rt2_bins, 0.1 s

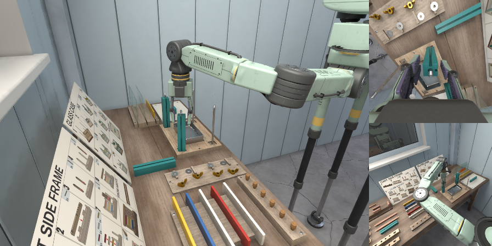R 750 -213 887, 0 0 -100, 90 -43 0, 47. Base. Camera 1004 507 1252, -31 -84 -45, -94 35 -1

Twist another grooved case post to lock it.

0 128 128 128 129 129 128 240 128 128 128
